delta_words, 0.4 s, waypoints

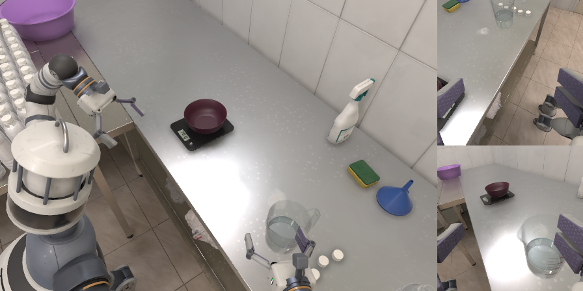R 139 701 303, -16 26 95, 98 13 13, 120. L -245 633 579, 66 67 -34, -48 3 -88, 120. Camera 921, 1 77 64, 100 -1 0

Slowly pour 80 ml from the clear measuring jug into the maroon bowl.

R right 77 down 39 near 16 tipaway 3 cw 3 tipright 3 L right 0 tipaway 0
